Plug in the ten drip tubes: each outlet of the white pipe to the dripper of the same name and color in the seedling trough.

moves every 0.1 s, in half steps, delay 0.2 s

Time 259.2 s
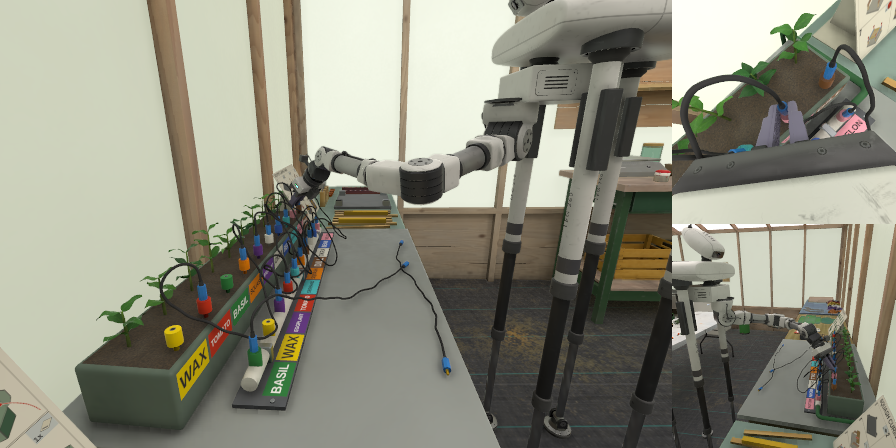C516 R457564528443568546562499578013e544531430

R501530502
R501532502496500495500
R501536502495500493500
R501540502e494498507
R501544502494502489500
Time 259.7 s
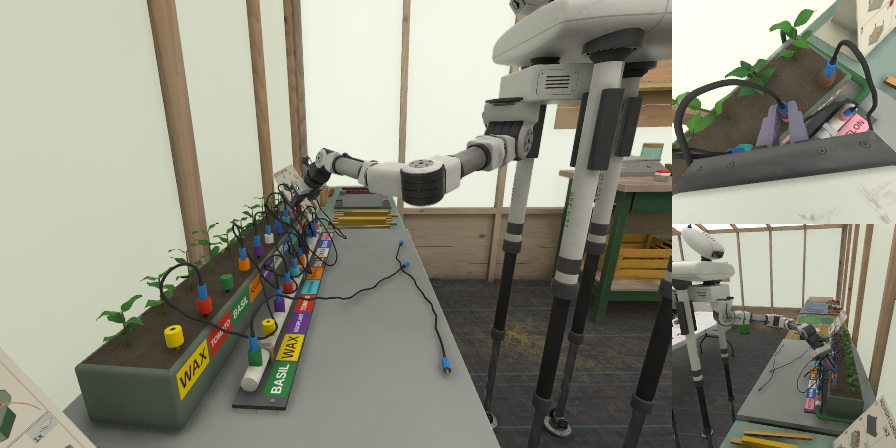C516 R457565528443568545562500579013e544532431

hold
hold
hold
R501524502498500494500
R501514502499500496500
R501504502499500498500
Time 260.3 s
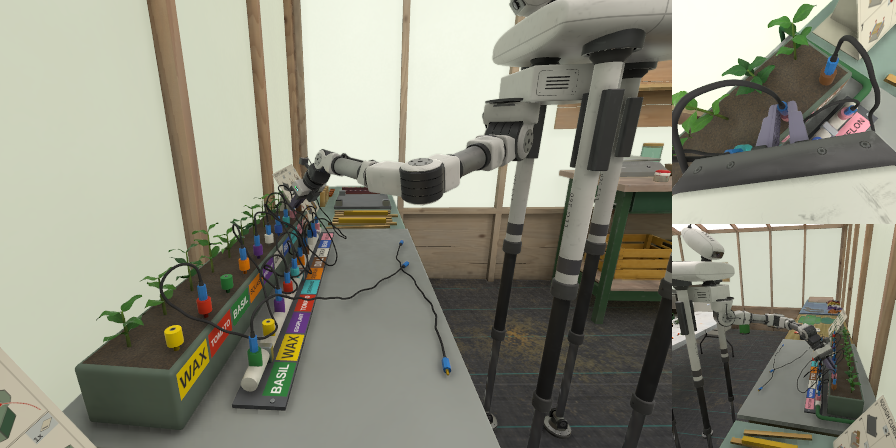C516 R457566528444569545563499578013e543532431

R501496502500500500500
hold
hold
R501498502502500499513
hold
hold
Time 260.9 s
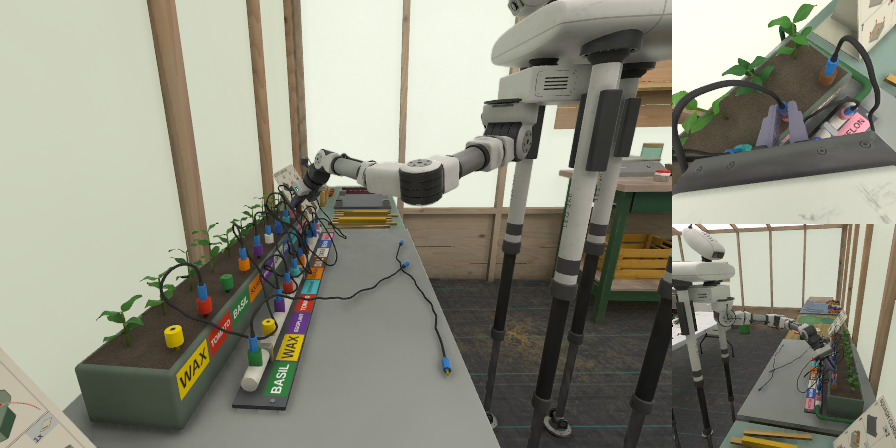C516 R457566528444569545562499578013e544532431

hold
R500500500
hold
hold
hold
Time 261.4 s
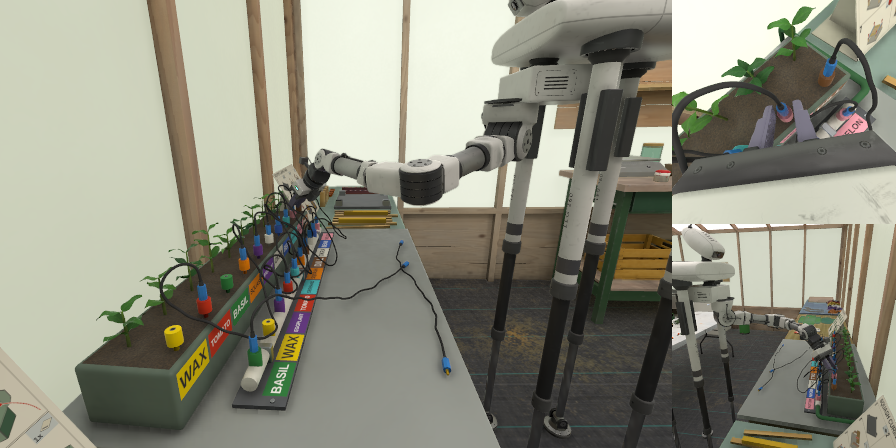C516 R457566529444569546562499578026e544532431

hold
R514484491498498501504
R527464481497496499500
R539444473493488492500e507454478
R546438470487480483500e499432485
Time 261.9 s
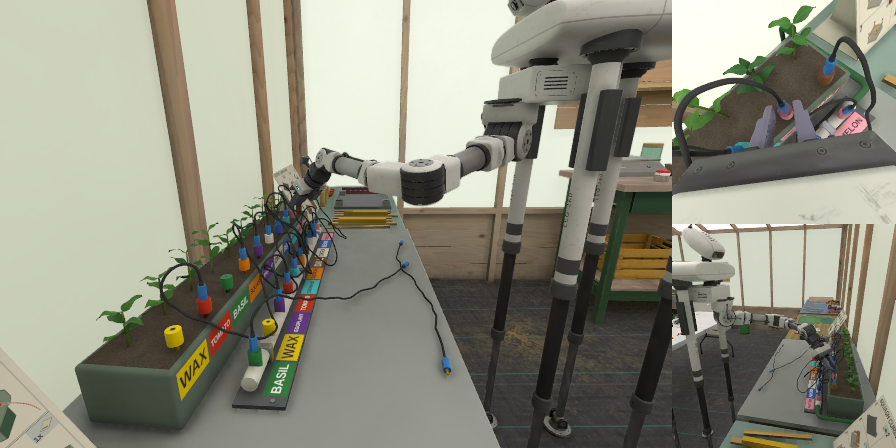C516 R458564527444569545562499579027e544532430

R553440472486474480500e495426493
R557446470486470475500
R561454469486470475500
R565462467486470473500
R570470463488470473500e502450499
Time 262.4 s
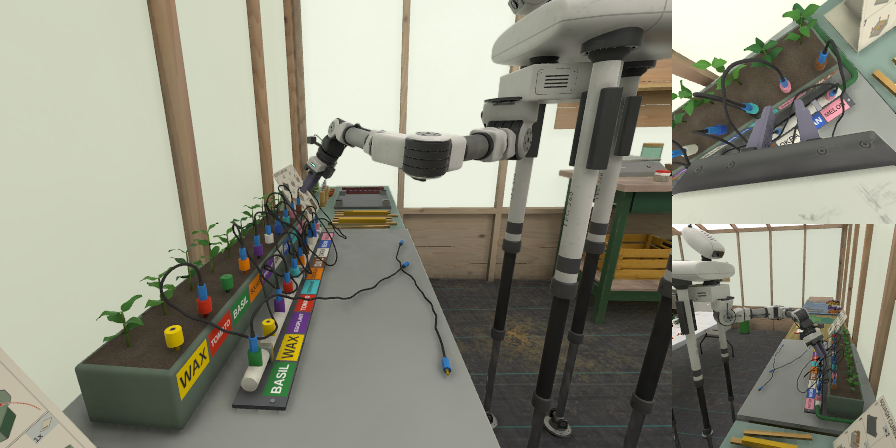C516 R472549520449582527545499589030e544517427

R571476461490470472500e507452495
R572486458492470473500e510466492
R573490460494470472500e513472489
R574496458495470470500
R576500457495470470500
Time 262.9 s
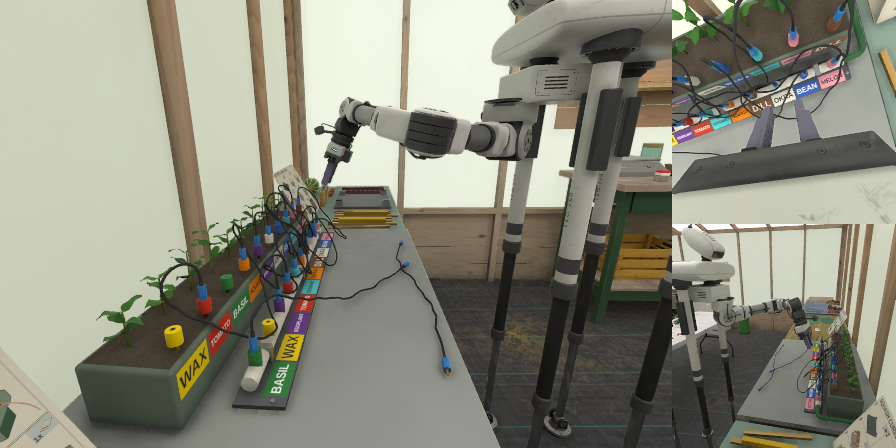C516 R490543511464593508520499598030e546505426

R574504458498470471500
R574510458500470470500
R574514458501470470500e527508471
R572516458501470470500e537484467
R572520458504470471500e546476464
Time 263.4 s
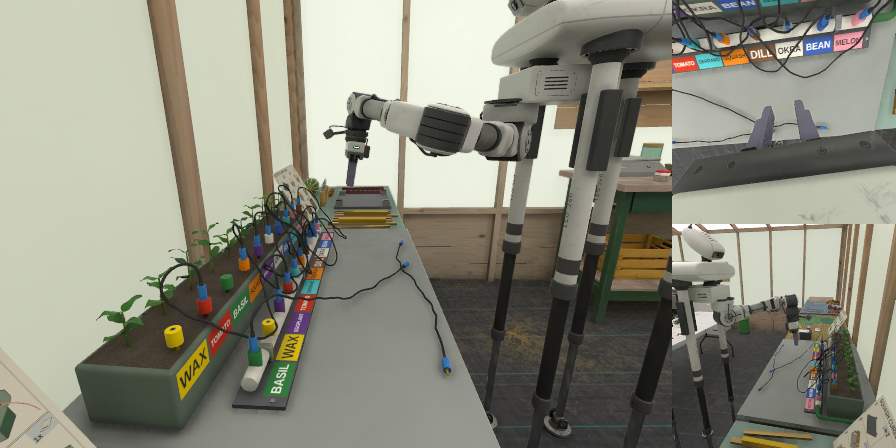C516 R509544500488599500494499600030e550504421

R570526459504470471500e549496458
R568530460507472472500e549522458
R565536463508472471500e549532460
R562544466511472472500
R560550467511470472500
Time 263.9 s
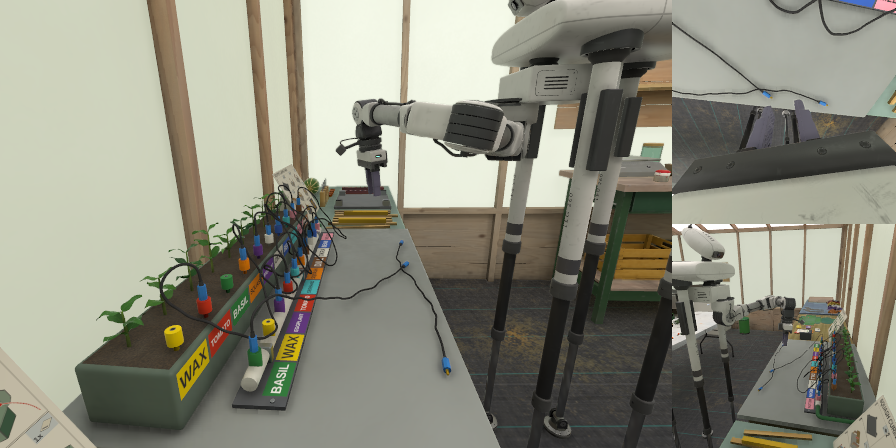C516 R527550490513599505468499595030e562503411

R555556469512470474500
R548560474514472475500
R541568478515472477500
R535572480517472477500
R530576482517472477500
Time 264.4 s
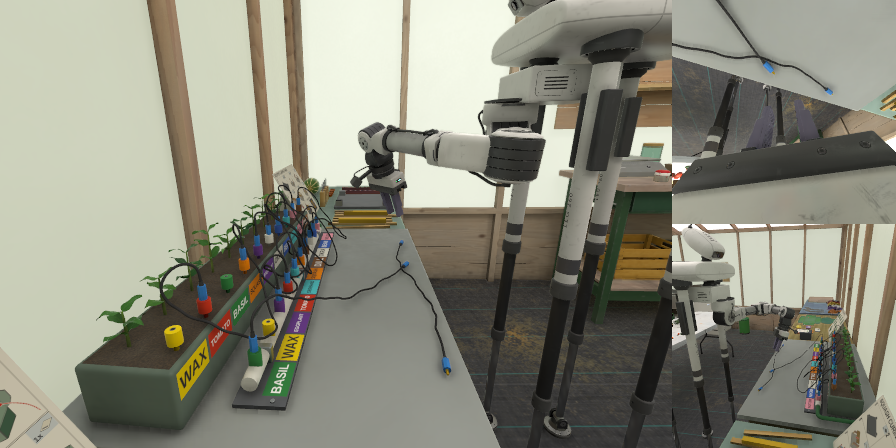C516 R541566481533591524442499582030e581520400

R523578487518472478516e560562490
R518580491518470480500e559562497
R513578495519472482500e556564502
R507570497518476485500e547558506
R504558499515480488500
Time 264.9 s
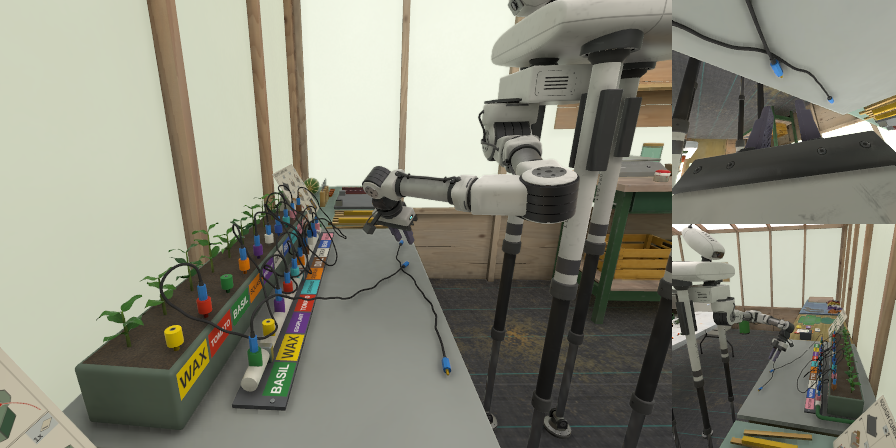C516 R547586478540578548423499564046e596537398

R502540499510486492500
R500524500507492495500
R500510500
hold
hold
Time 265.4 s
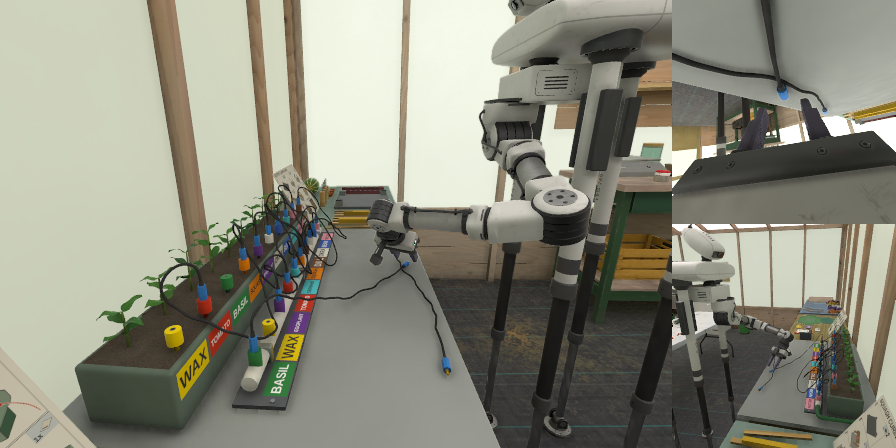C516 R547596478539571559417499555046e602545399

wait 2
R500506500500500500475
R500512500500502500500
R498514501
R498510501
R500510500
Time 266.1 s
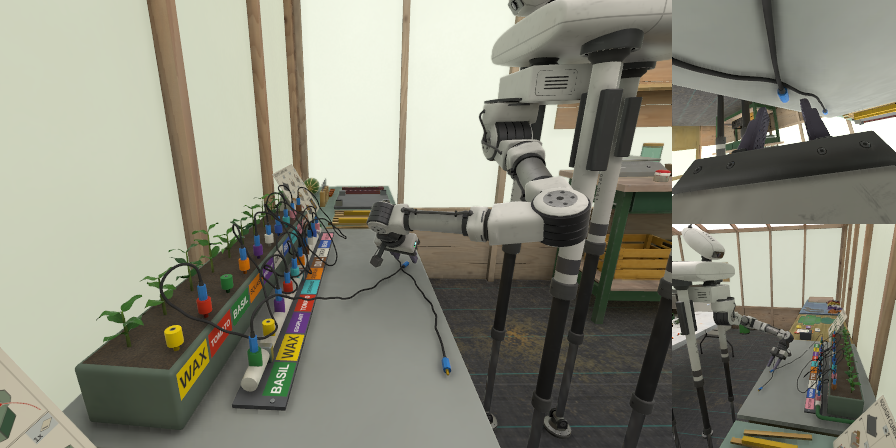C516 R547597478539571559417499556031e602546400

R502512499
R505510496
R509504495
R512500493
R512500491
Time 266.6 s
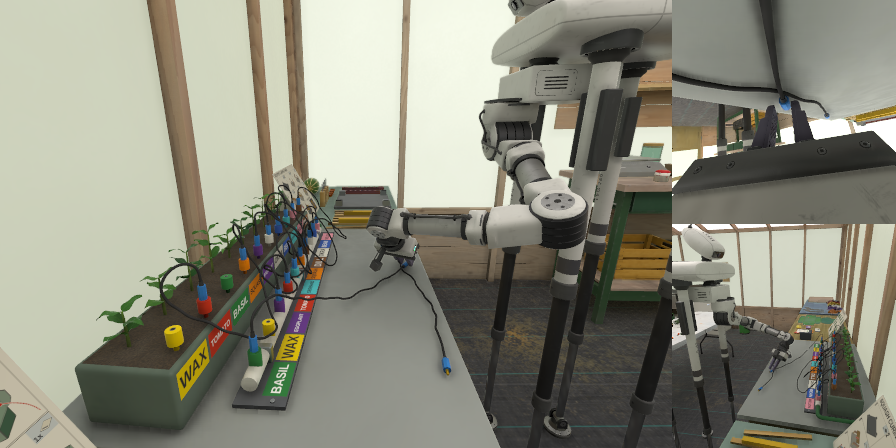C516 R548600478539571559417499556021e602546400

R509502495
hold
R500502500
hold
hold
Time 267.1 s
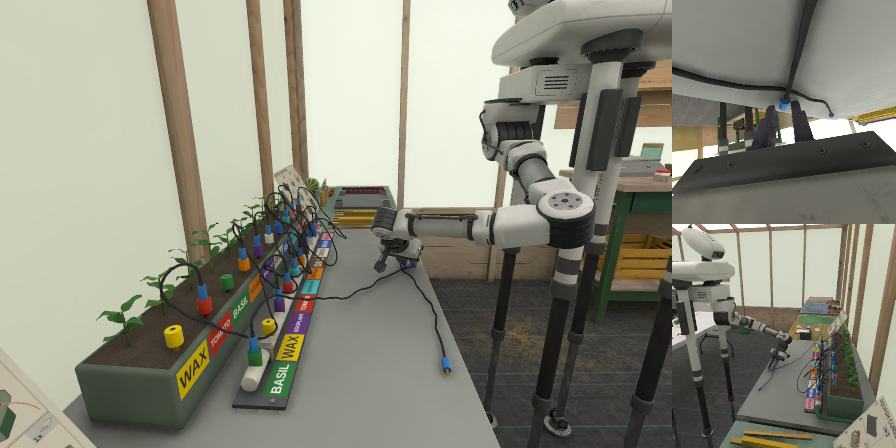C516 R550600476539571559417499556021e605546400

hold
hold
hold
hold
R497504497
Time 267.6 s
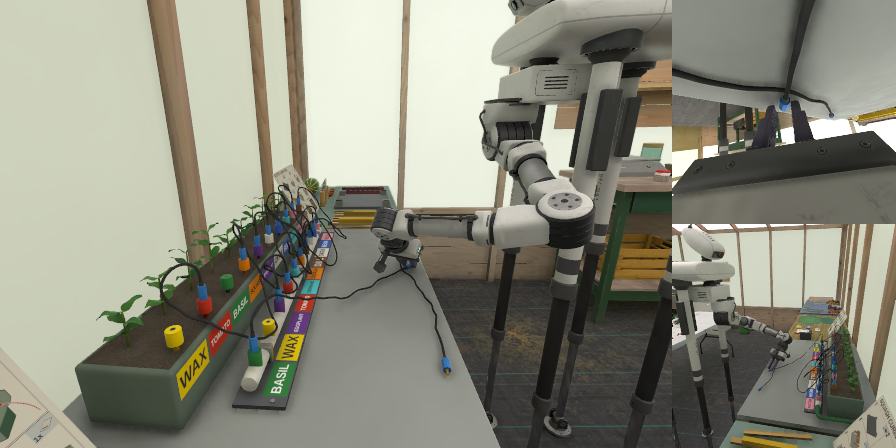C516 R550600476539571559417499556021e605546400

R495506491
R495508493
R497508497
R500506500
R500506500
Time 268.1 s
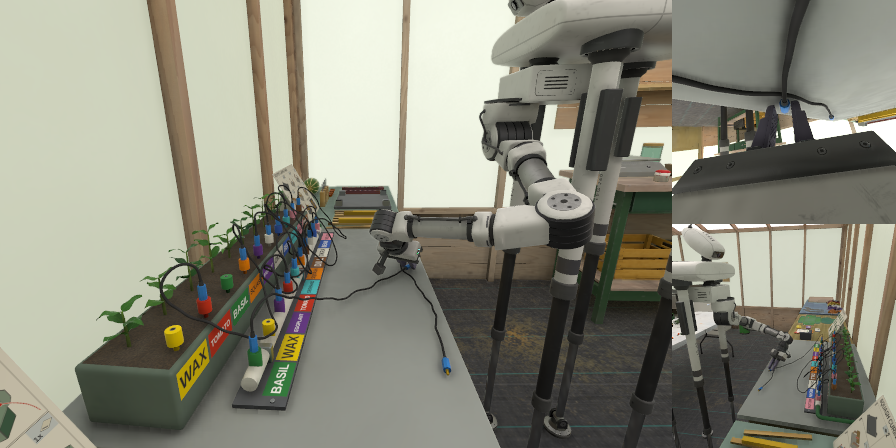C516 R549601475539571559417499556021e605546400

hold
R500506500499500498479
hold
hold
hold
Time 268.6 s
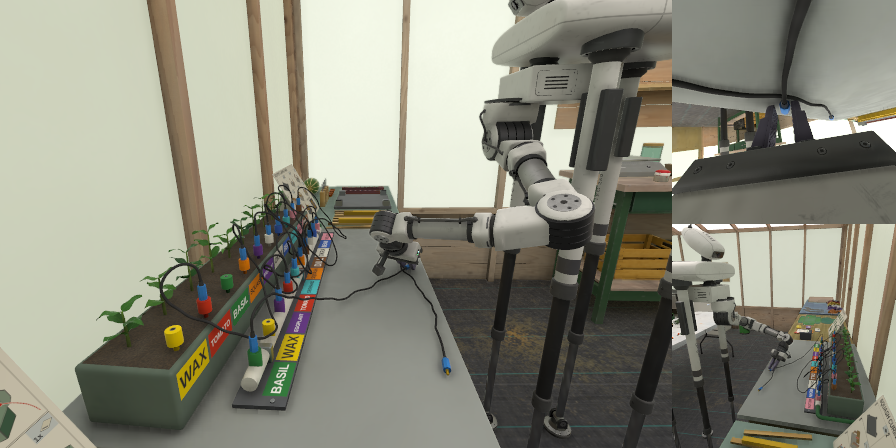C516 R549602475539570559417499556021e604547400

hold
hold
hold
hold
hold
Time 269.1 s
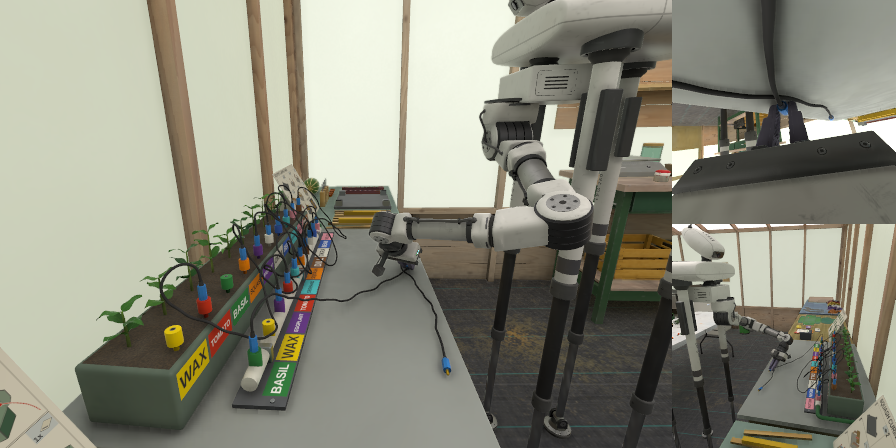C516 R549602475539570559417499556013e604547400

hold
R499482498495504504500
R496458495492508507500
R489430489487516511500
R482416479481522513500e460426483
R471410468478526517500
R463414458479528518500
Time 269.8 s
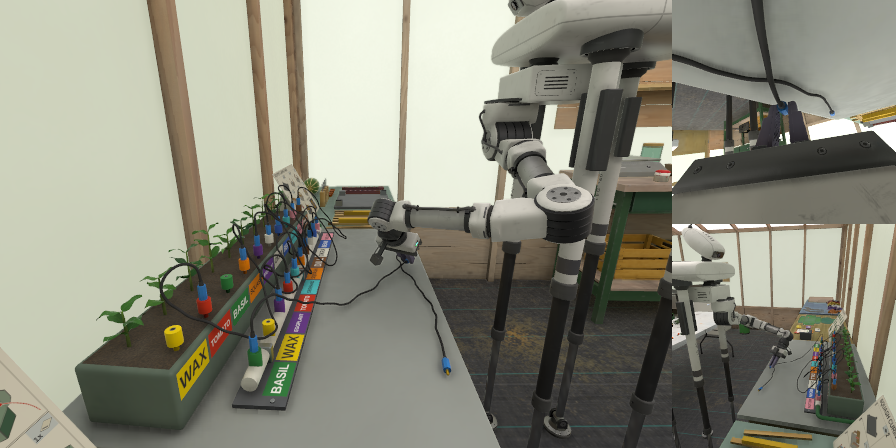C516 R548594474539575553420499561014e602542398

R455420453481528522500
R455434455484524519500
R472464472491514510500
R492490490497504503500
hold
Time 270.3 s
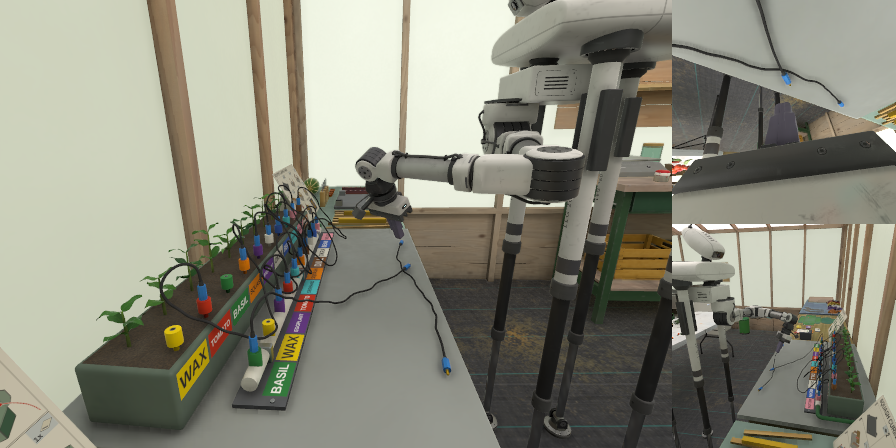C516 R538572463534590528438499578000e591521396

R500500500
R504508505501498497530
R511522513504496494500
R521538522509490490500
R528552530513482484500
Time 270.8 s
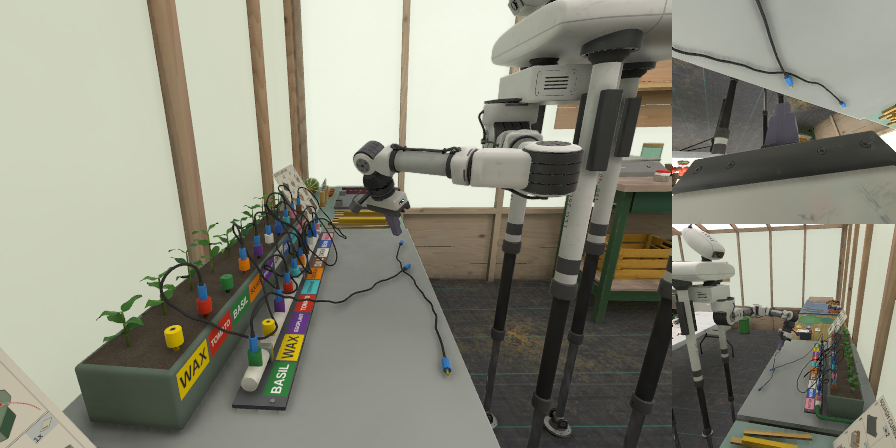C516 R538572463534590528438500578000e591522396

R532560533518478480526
R532566533520478480500
R526564531521480482500
R521558522518482485500
R511546513513486489500
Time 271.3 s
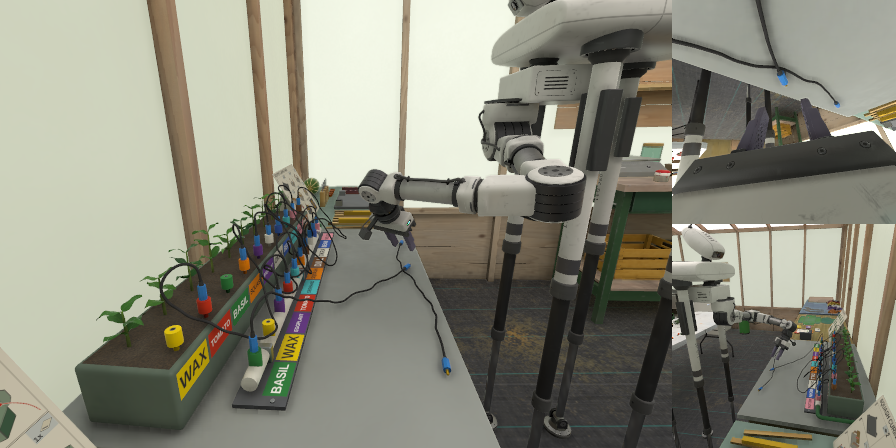C516 R544585470541580544427499569047e596535397

R504530505508492493500e512518504
R501516502505496496500
hold
hold
hold
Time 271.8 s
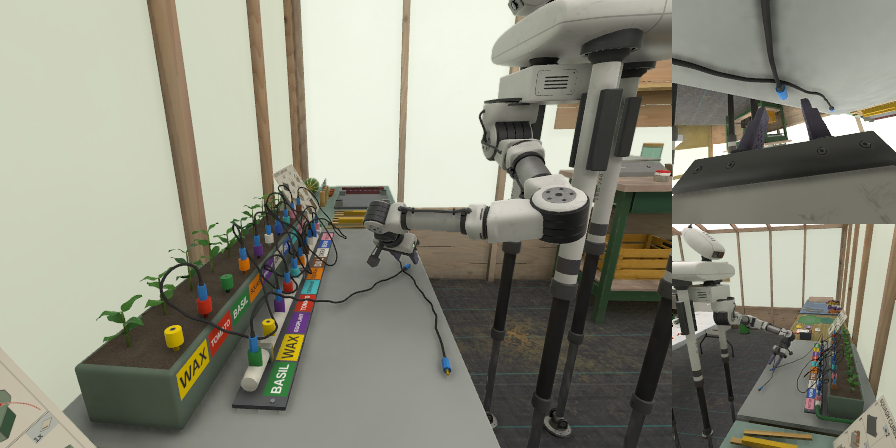C516 R547596473543570557420499560047e601544399

hold
hold
R499508498498500501475
R499516498
R500514500
R500508500
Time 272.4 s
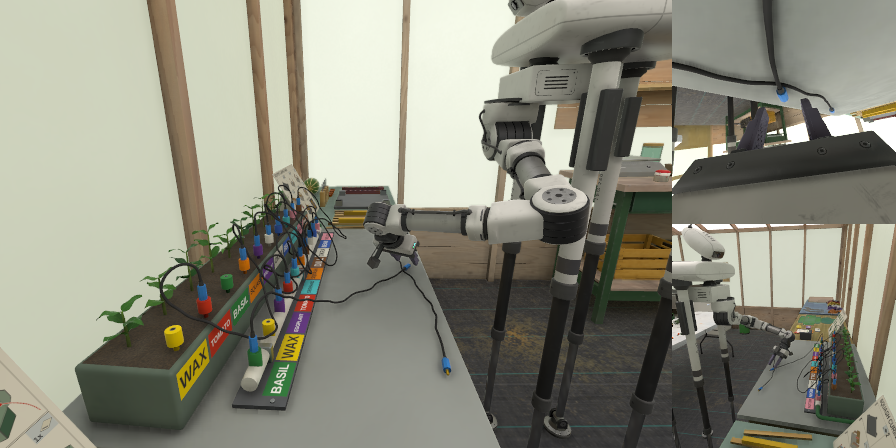C516 R547597473542571556420500560047e601544399

R500510500
R502512499
R506510498
R510504492
R512500491
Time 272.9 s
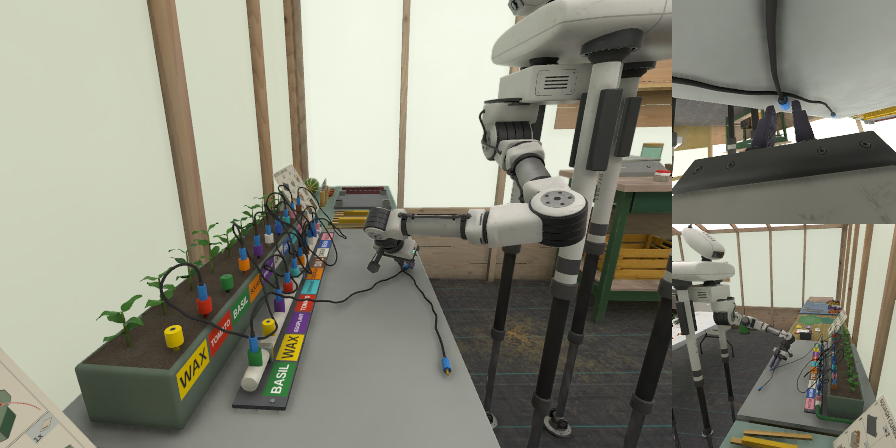C516 R547600473542571557420500560022e601545400

R512500491
R507502495
hold
R499502498
hold
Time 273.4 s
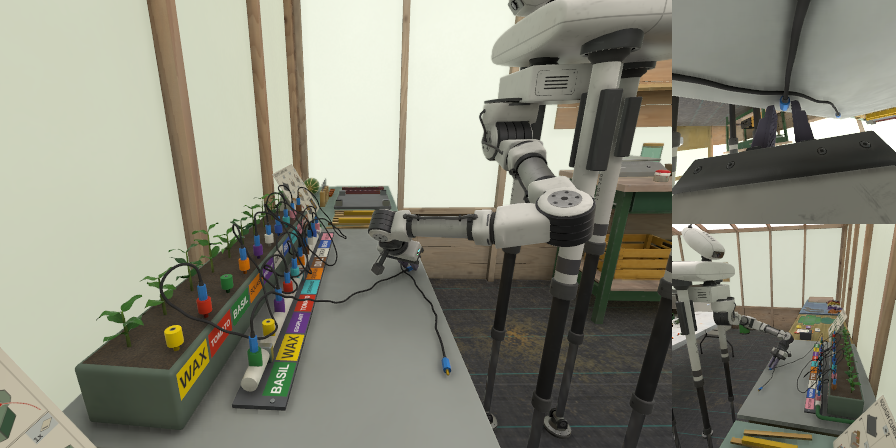C516 R550600471542571556420499560022e604545399

hold
hold
hold
R497504499
R496506495
R497508497
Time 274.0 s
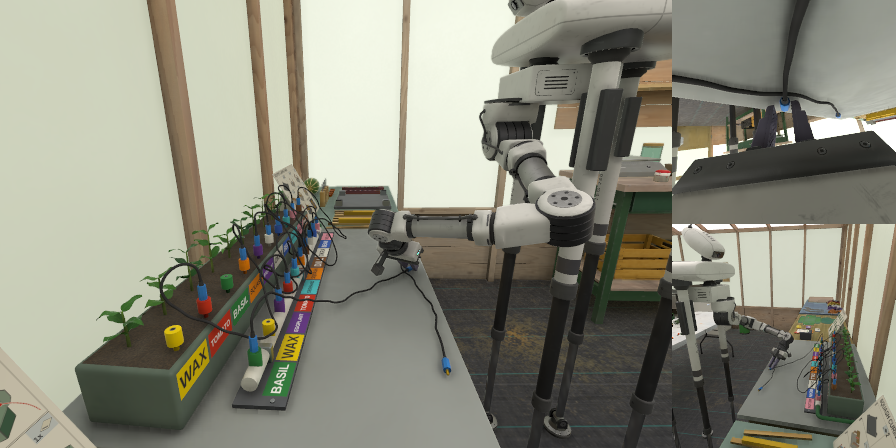C516 R550600471542571556420500560022e604545399

R499508498
R500508500
hold
R500506500500500500479
hold
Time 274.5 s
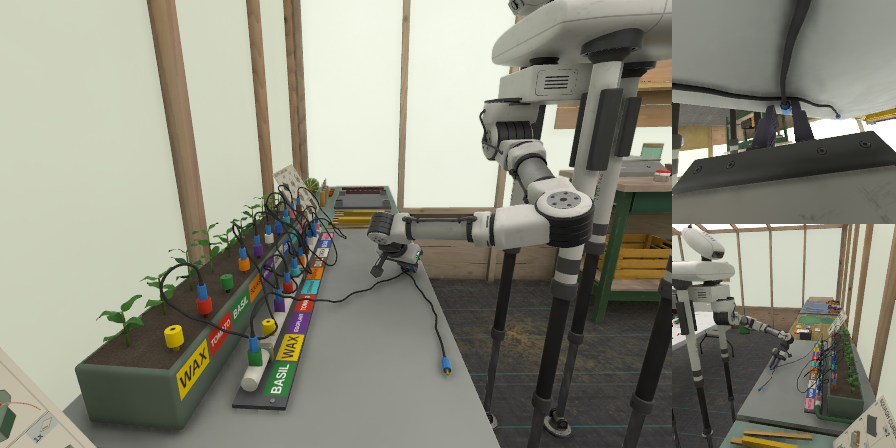C516 R549601471542571557420499560021e604546400

hold
R500506500497500499500
hold
hold
hold
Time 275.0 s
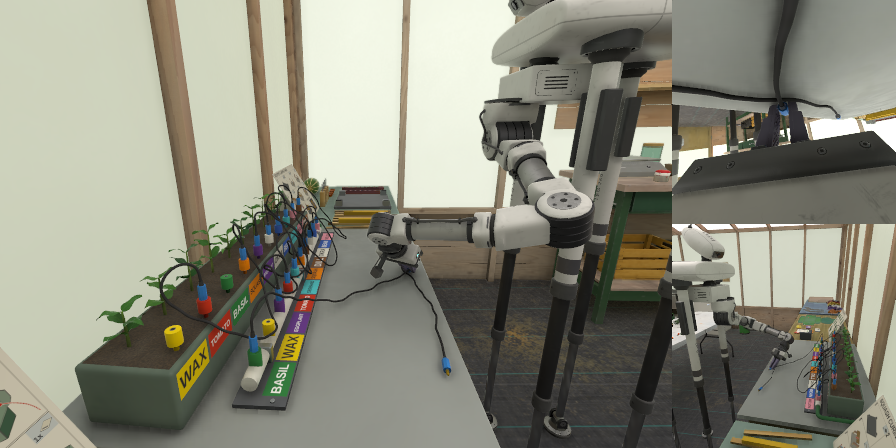C516 R549602471542571557420499560013e604546400

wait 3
R500484500495504504500
R499460496492508507500
R491430488487516511500
R482416481482522515500
R472410470479526518500e457424488
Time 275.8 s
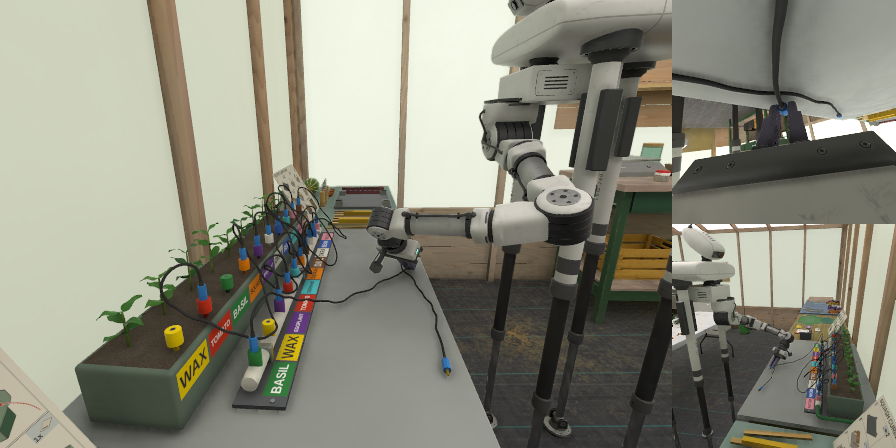C516 R549598470542573553422499562013e603543399

R463414463480526520500e460422491
R456418457482526522500e466428495
R450424452482526522500e470434499
R446432446483526523500e477434500
R440438443484526525500
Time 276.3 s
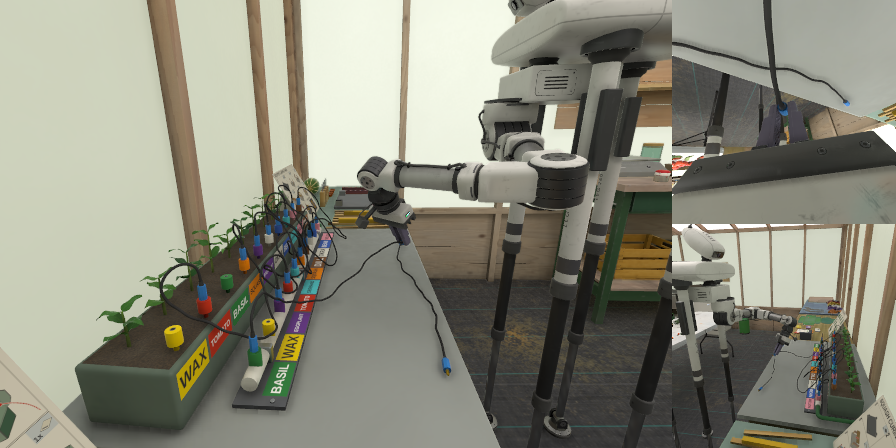C516 R541576463538587531437499578013e594525396

R437442440486526525500e487414505
R435448439486526525500e489422506
R429452437488526526500
R428458437489526528500
R428464437492526529500
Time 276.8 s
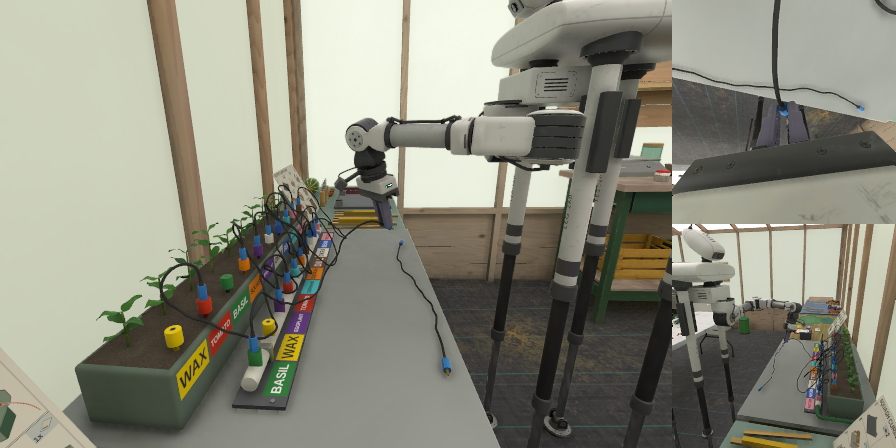C516 R525559446521597509459500591013e590505397

R426466438492526529500
R423470437493526528500e502494499
R421474438494526530500e500496500
R419478438496526529500e502502499
R419482438496526529500e496520500
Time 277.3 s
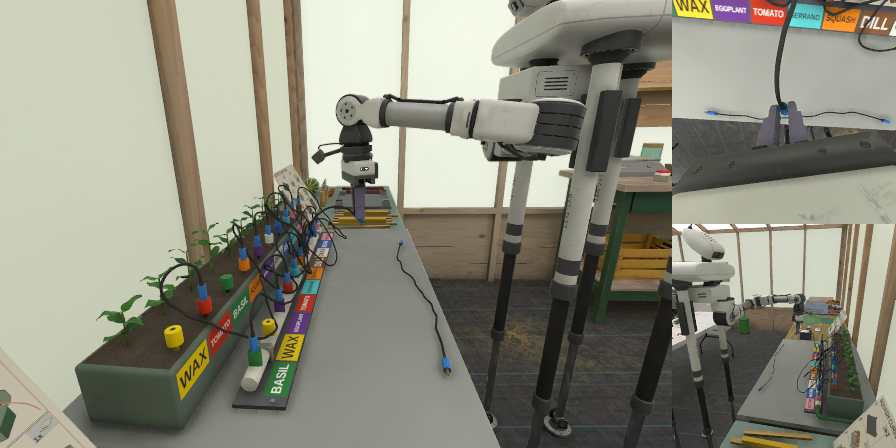C516 R505549430497600500482500598013e589503397

R416486442499526530500e487536500
R414490442500528530500
R413496445501528532500
R411498446503526531500
R410504448505526530500
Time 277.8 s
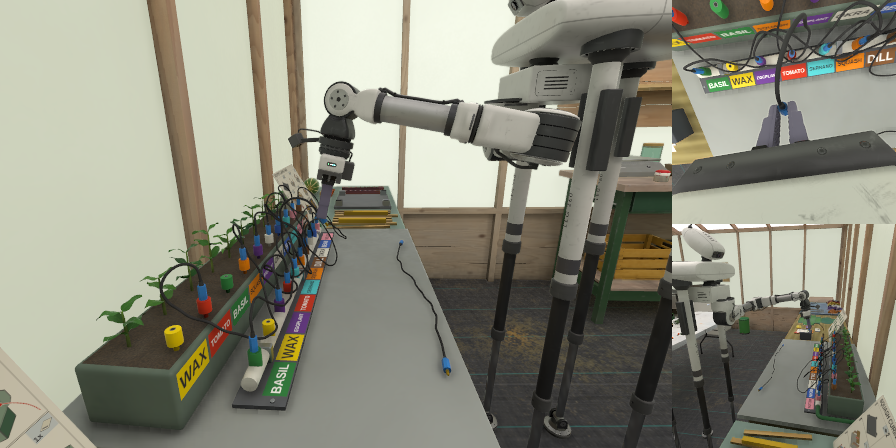C516 R487545416474597501503500600013e587509397

R409510451507526530500e463536514
R409516455507526530500e456536519
R408520460509526529500e448538526
R406532467510526528500e436536535
R409540472512526527500
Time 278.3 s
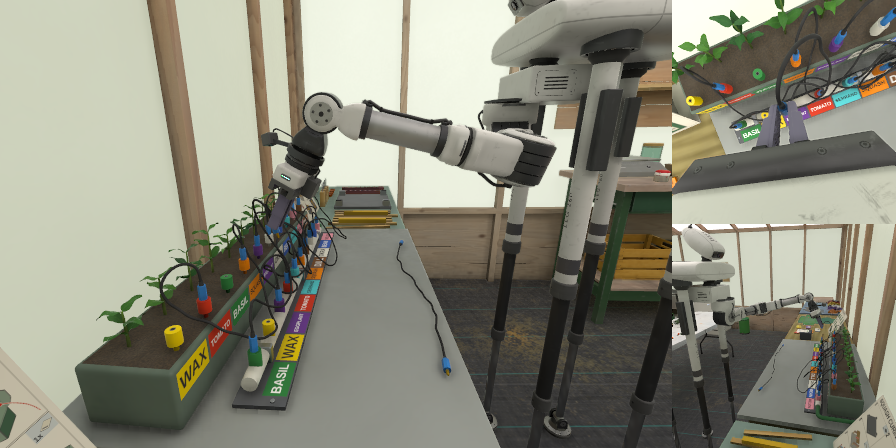C516 R464546402452587514527500596013e579518400

R425544481511522524500
R443546491510518520500
R466536500507512514500
R482526503503506509500
R494514502501502504500
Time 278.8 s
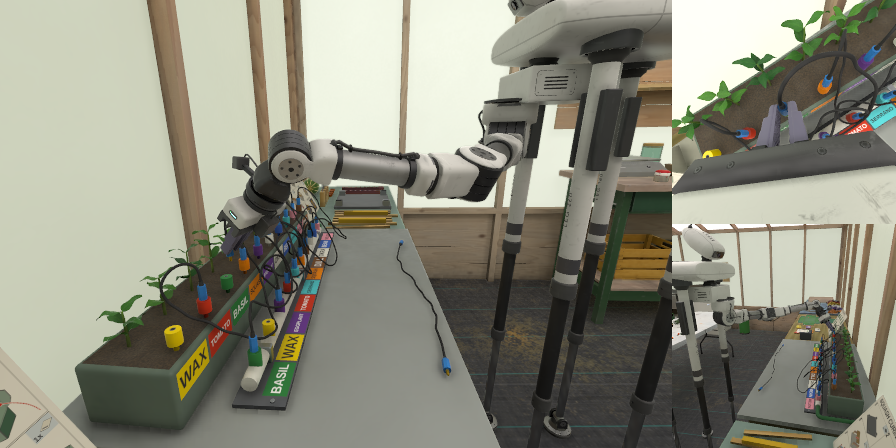C516 R444555395439573532547500589013e562525411

hold
hold
hold
hold
R501508502503502501500
R501518502503502503500
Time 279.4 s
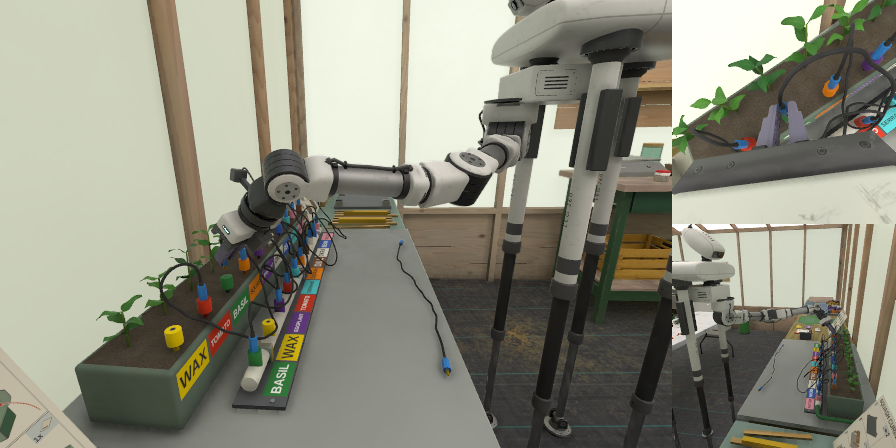C516 R442559395437570535549500587013e559528413

R501520502
R500516500
R500512500
R501512502
R501514502
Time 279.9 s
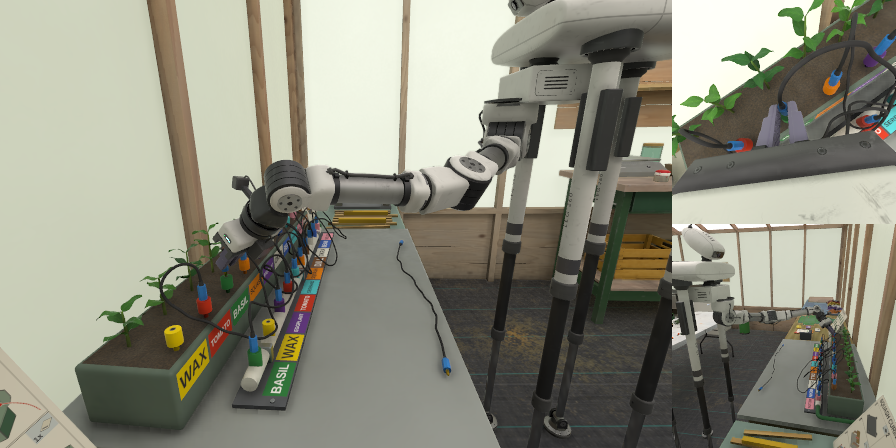C516 R442563395437568537550500587013e560530414

R500518500499500498500
R500526500
R499530503498500494500
R499534503
R499540503497500493500
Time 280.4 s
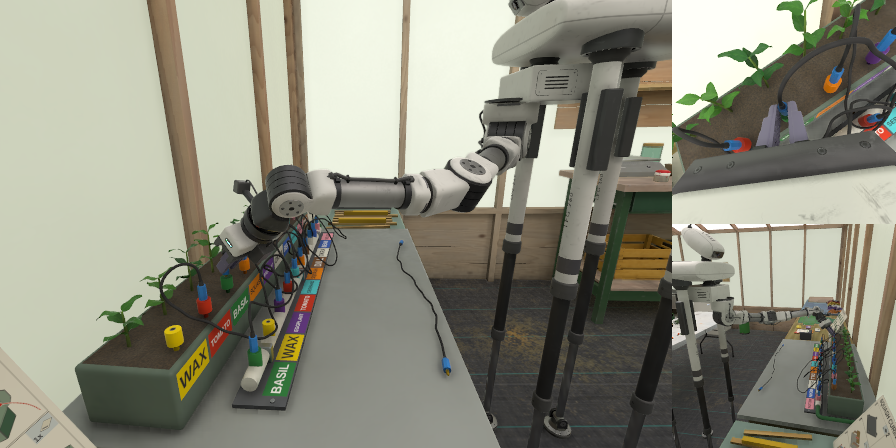C516 R442564395436568536550501587013e560531414

R499544503
R499548503498500490500
hold
hold
R501528502498500494500
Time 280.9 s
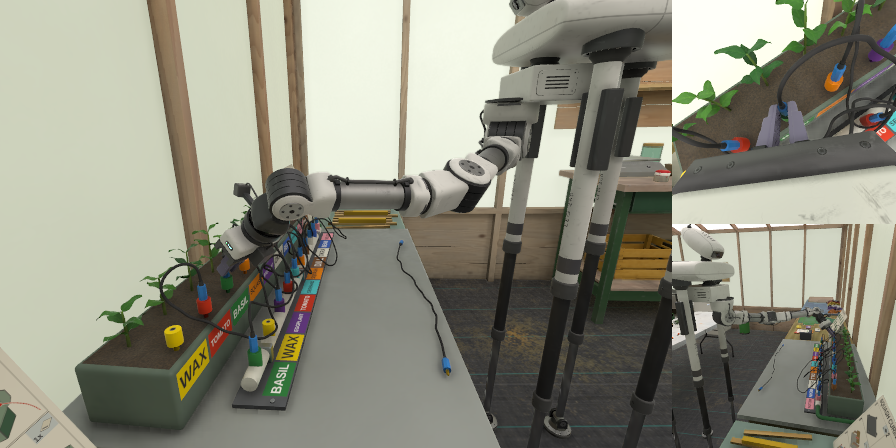C516 R442565395436568536549501587013e559532414

R500516500500500496500
R500504500501502497500
R500496500502502499500
R500494500
hold
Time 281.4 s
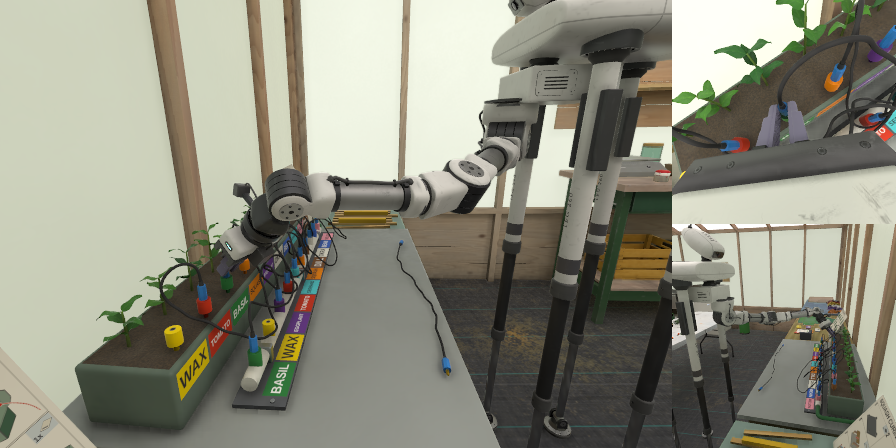C516 R442565395437568537550500587013e559532414

hold
R500496500501500502514
R500498500
hold
R500498500500498500500
R500500500
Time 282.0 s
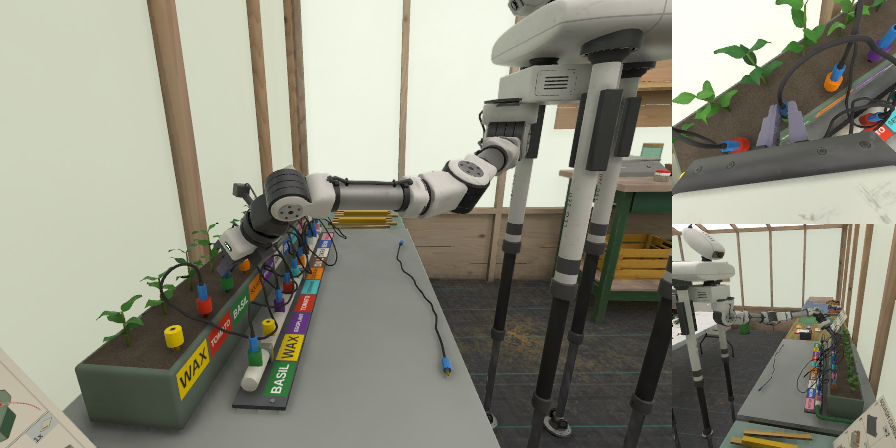C516 R442565395437568537550500586013e559532414

hold
hold
hold
hold
R512484493500500500504e511490485
R525464486
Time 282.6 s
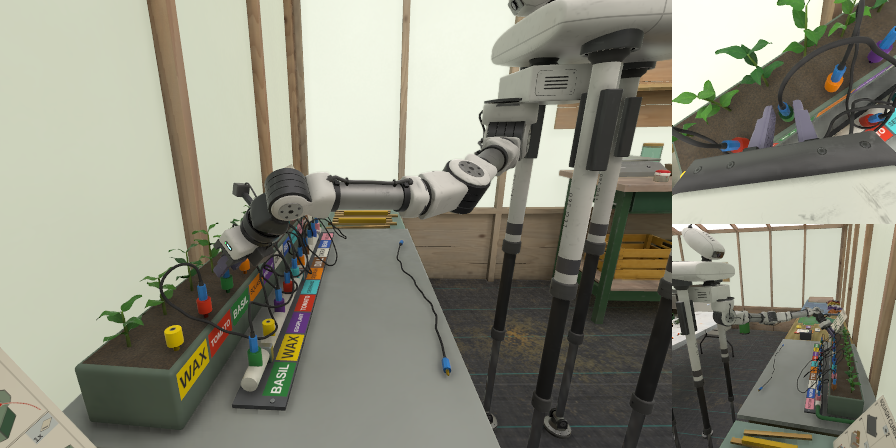C516 R442565395436568536549500587027e559532414

R538436482
R545420483
R555414486
R562418490e558476461
R576426493e575482459
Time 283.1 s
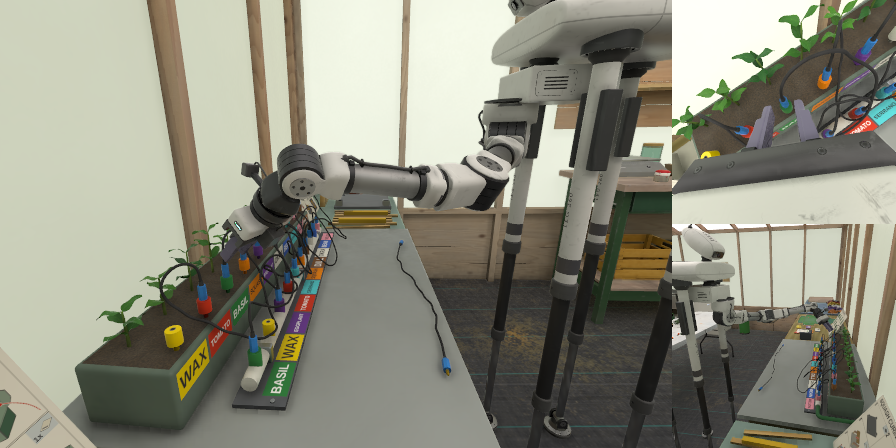C516 R449554392436568536549500587031e567529408

R588438495
R597456498
R600470499
R590482501e582516480
R575490502e570514487
